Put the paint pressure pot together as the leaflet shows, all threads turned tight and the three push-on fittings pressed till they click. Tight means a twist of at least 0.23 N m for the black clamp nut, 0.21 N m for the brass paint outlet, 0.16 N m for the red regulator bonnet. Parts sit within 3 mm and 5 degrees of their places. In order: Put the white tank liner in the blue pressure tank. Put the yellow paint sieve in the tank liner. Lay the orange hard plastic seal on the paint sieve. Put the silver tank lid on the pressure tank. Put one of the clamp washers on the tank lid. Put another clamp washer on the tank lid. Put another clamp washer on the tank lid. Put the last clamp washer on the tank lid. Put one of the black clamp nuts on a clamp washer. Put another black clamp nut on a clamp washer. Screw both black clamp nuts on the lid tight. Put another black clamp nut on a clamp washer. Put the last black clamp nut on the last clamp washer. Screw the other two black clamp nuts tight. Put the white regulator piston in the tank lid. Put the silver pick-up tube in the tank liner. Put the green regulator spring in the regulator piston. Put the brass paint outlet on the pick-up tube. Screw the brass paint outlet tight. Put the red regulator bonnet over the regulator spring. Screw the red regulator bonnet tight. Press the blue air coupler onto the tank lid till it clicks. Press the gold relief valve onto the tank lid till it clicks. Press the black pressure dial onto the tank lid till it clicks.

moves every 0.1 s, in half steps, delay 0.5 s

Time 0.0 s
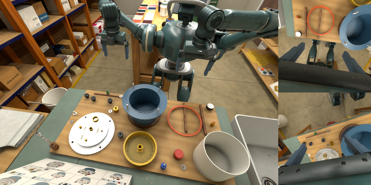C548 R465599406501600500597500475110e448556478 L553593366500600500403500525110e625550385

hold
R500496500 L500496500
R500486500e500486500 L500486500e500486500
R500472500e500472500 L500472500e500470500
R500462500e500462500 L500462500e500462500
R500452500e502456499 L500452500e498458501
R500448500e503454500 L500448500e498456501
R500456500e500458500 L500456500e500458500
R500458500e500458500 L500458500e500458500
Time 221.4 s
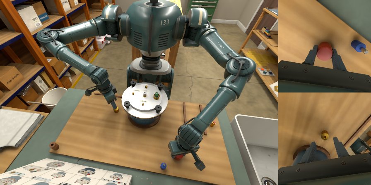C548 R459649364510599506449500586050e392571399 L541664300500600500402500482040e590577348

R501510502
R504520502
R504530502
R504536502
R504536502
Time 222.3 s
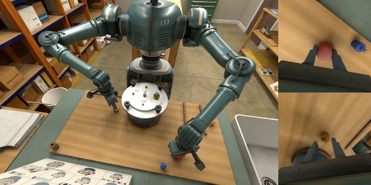C548 R460654364511599506449500586039e393574397 L541664300500600500402501482040e590577348

R501512502
hold
hold
R500500500500500500486
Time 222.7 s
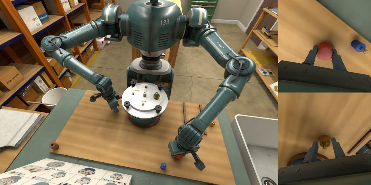C548 R461662365510599507450499586039e395578395 L541664300500600500402501482040e590577348

hold
hold
hold
hold
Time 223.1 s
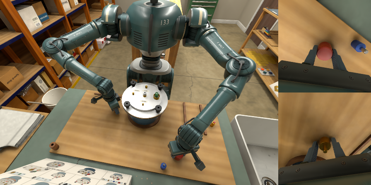C548 R461665365510599507450499587039e396580395 L541664300500600500402501482040e590577348

R500500500500500500495
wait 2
R498486497500498500500
R495470494500496500500
R492446489500492500500e490470507
R489424481498488501500e490458507
R493408470498484501500e496450498
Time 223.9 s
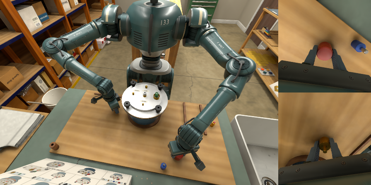C548 R461665365510599507450499587029e396580395 L541664300500600500402501482040e590577348

R501404467500480500500
R512402462500476500500
R522406459500474500500
R533412457498472501500
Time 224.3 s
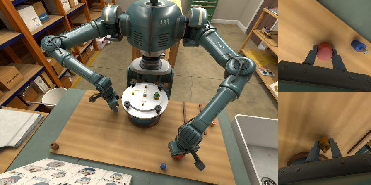C548 R460659364510599507447500585029e395576396 L541664300500600500402501482040e590577348

R542414455498470501500
R548418458501470502500
R552418463500470500500
R556426475498468501500
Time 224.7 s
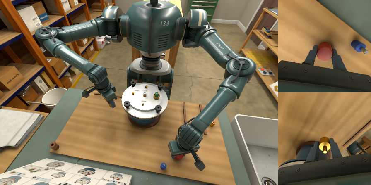C548 R460638356508599507435500576029e395566394 L541664300500600500402501482040e590578348

R560434491498466501500
R567450514500466500500e546470472
R571468533502466499500e544474476
R570490546502466499500
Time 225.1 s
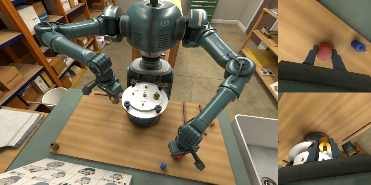C548 R468621348506599508421500562029e404558385 L541664300501600500402501482040e590578348

R569512551500466500500
R563534550500466500500
R552548544503470500500
R536542533503478500500
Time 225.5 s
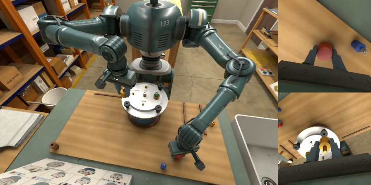C548 R481605344503600509408499540029e416551378 L541664300500600500402501482040e590578348

R524530520502486499500
R510514510
R502504503500498500500
hold
